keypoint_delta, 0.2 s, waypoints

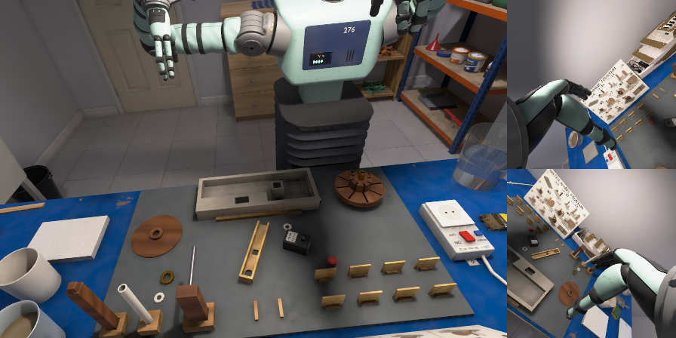R -202 221 626, 0 100 0, 7 0 -100, 81, tips 13 -10 103, 18 89 104, 3 90 105. L 180 105 423, 0 100 0, -7 0 100, 81, tips 13 10 103, 18 -89 104, 3 -89 105. Base. Camera 650, -5 66 75, 100 7 0

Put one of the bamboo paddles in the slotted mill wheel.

R500500499500500501500500501 L500500500501500499501500499 B500500500
